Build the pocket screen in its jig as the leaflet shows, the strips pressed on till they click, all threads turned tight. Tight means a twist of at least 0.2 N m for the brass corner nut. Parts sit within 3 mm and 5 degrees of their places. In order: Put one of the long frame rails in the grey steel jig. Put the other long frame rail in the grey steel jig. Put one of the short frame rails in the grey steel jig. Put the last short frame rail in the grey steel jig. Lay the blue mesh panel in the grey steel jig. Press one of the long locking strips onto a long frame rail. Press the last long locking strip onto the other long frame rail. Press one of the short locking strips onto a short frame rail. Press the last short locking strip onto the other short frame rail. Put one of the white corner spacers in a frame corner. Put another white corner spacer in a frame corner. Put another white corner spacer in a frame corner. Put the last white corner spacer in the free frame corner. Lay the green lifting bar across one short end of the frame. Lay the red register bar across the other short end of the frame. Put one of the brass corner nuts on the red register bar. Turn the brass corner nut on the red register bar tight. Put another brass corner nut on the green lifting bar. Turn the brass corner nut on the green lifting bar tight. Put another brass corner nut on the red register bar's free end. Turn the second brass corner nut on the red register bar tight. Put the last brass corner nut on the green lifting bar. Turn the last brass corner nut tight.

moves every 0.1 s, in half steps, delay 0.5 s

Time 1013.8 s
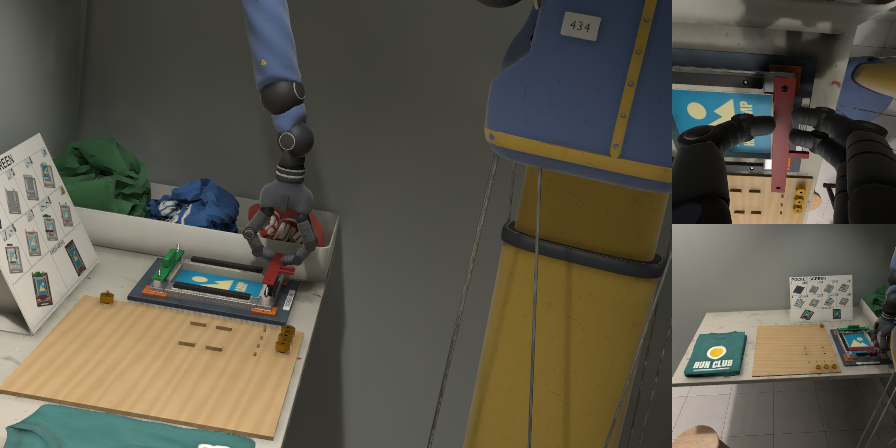C516 R497677779500600498600500492016t500478659i515517660m485517660e454491805

R500504502
R502508500
R502508500
R502508500
R502506500
R502496500
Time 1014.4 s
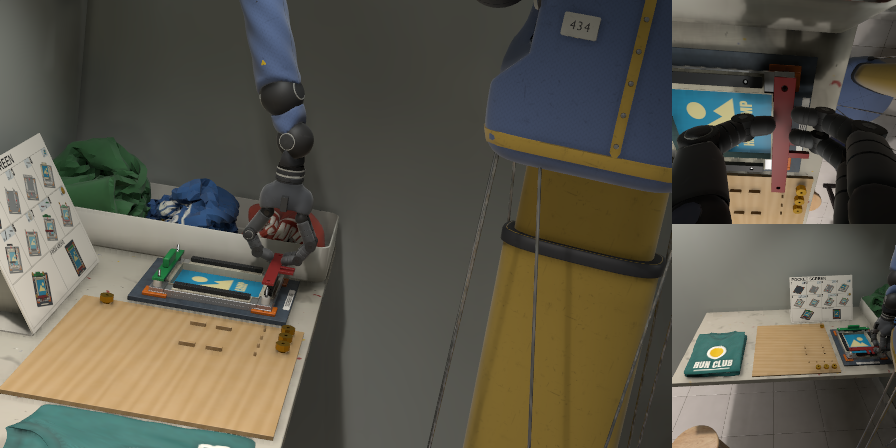C516 R497678779500600499600500492016t500478659i515517660m485517660e454492805

hold
hold
hold
Rt500509495i500495499m500494498
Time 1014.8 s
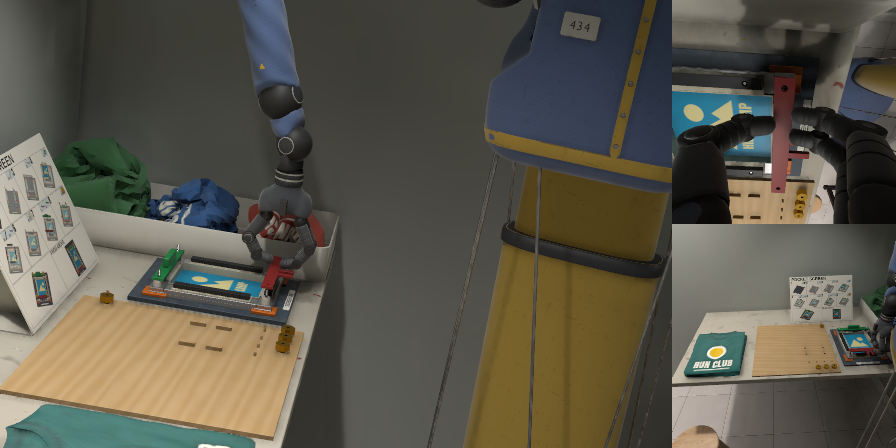C516 R496679779500600499600500492016t500478659i515517660m485517660e453493804

hold
hold
R504498498
R504498496i500493497m500493496
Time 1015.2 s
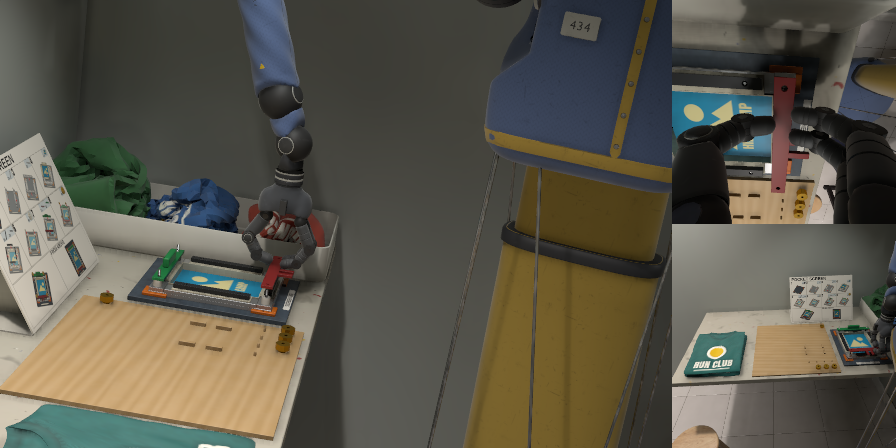C516 R496679779500600499600500492016t500478659i515517660m485517660e453493804

R504498496
R504498500
R504498502
R502498504
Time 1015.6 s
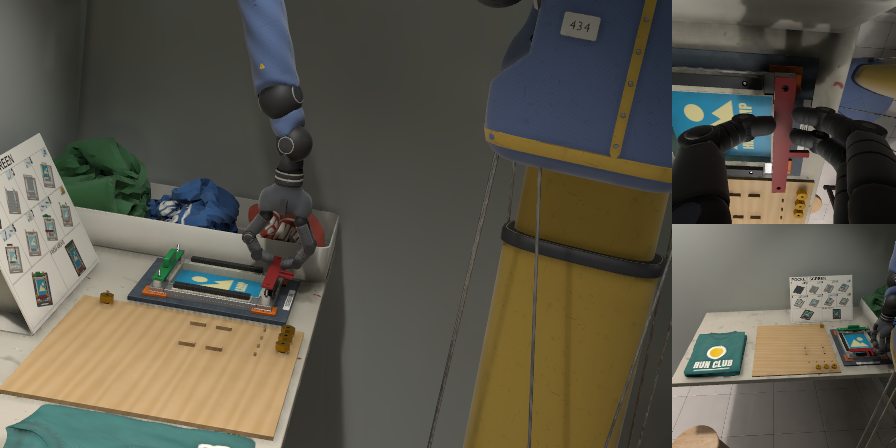C516 R496679779500600499600500492016t500479659i515518661m485518661e453493804

hold
R500498502
hold
R498500500
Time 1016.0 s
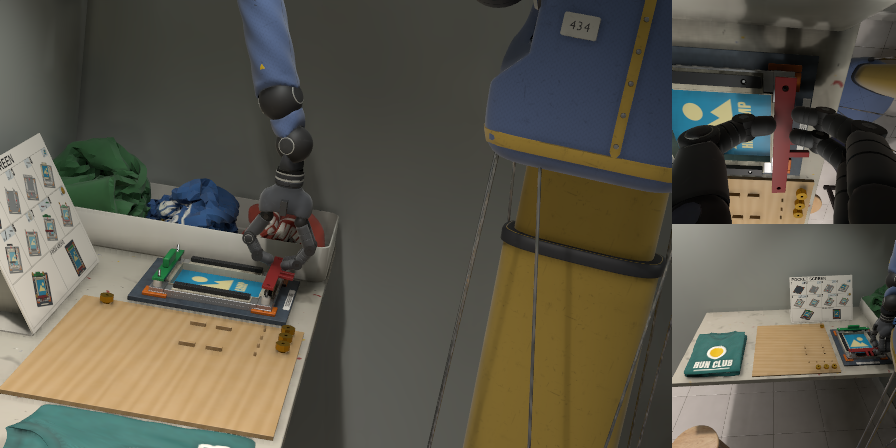C516 R497679779500600499600500492016t500479659i515518661m485518661e453493804

hold
hold
R502498498
hold
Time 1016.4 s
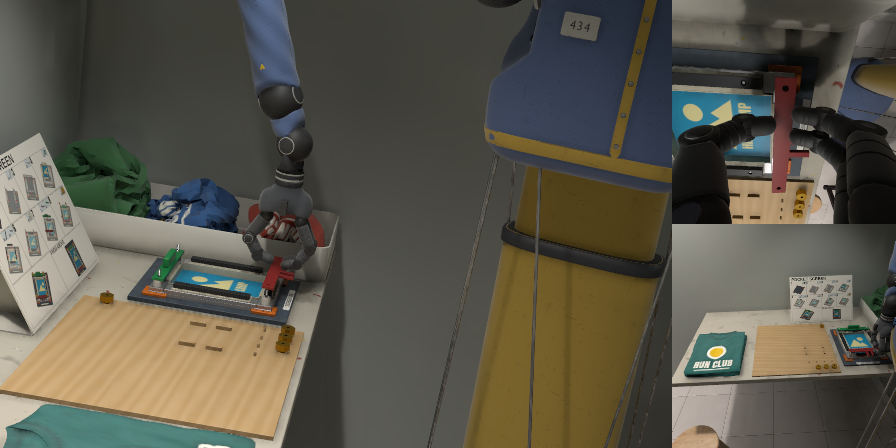C516 R497679779500600499600500492016t500479659i515518661m485518661e453493804

R504498498
R506498498
R504498500
R502500502
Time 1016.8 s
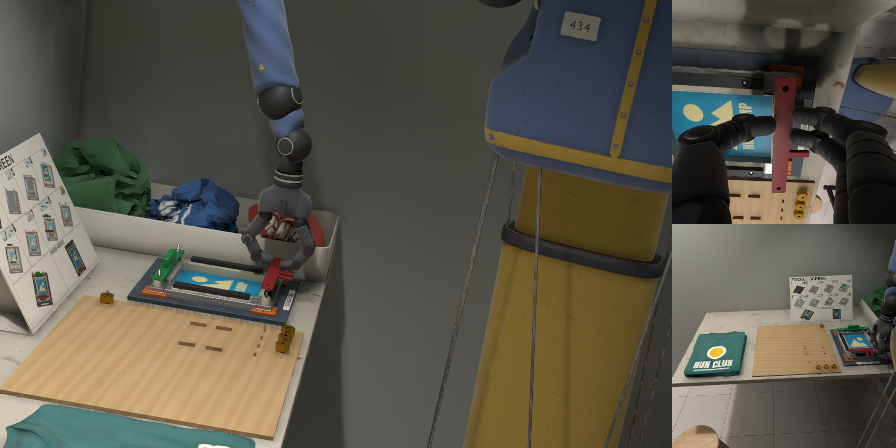C516 R496680779500600499600500492016t500479659i515518661m485518661e453494804

hold
Rt500507496i500493496m500492495
hold
hold
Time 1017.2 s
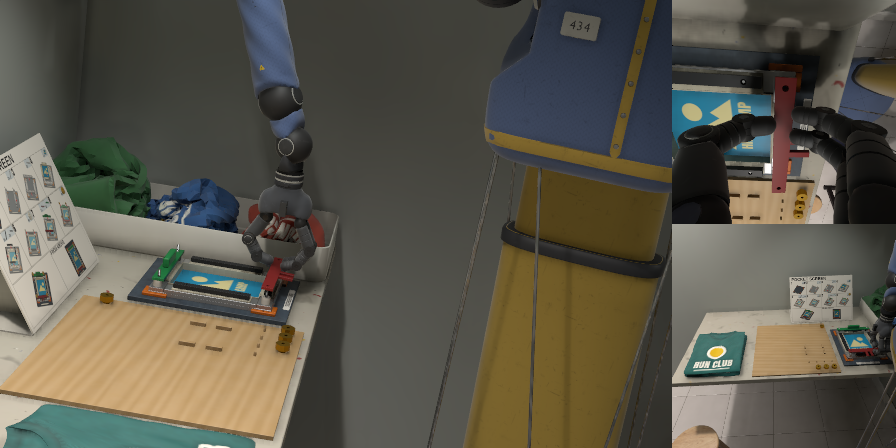C516 R497680779500600499600500492016t500479659i515518661m485518661e453494804

R502504500
R500510500
R500514500
R502512502
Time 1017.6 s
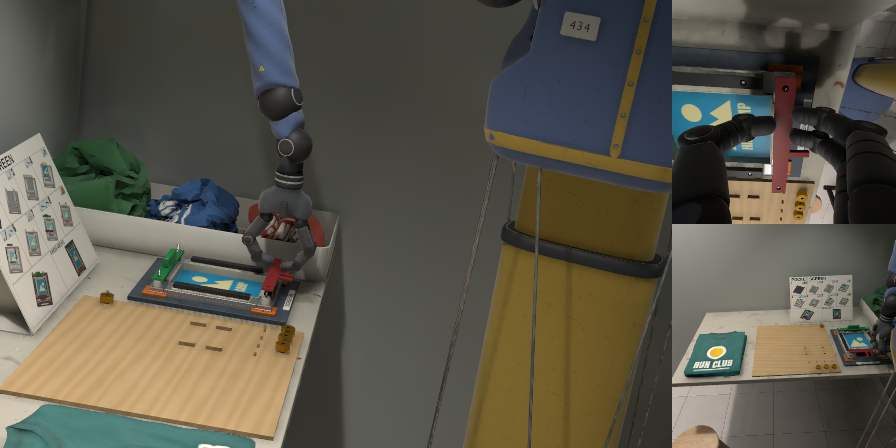C516 R497680779500600499600500492016t500479659i515518661m485517661e453494804

R502510500
R502506500
hold
hold
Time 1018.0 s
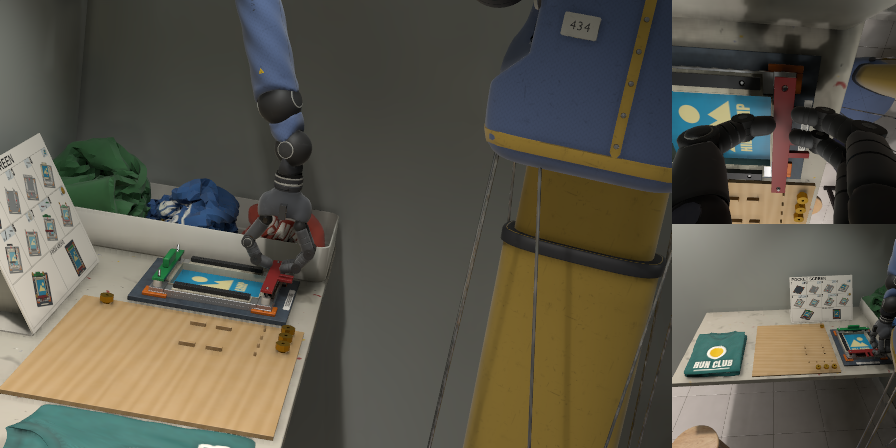C516 R496682779500600499600500492016t500479659i515517660m485517660e452496803

hold
Rt500504498i500497498m500496498
Rt500500499i500499500m500499500
Rt500498500i500502500m500502500
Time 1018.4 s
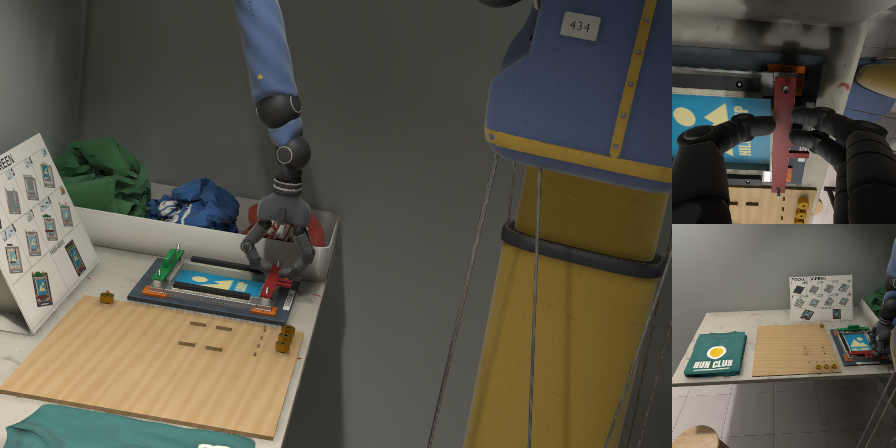C516 R496684779500600499600500492016t500479659i515517660m485517660e452498803

R502494500t500497500i500503500m500503500
R502482500t500495500i500505500m500505500
R502466500t500498500i500505500m500505500
R502452500
R502448502
R504454502
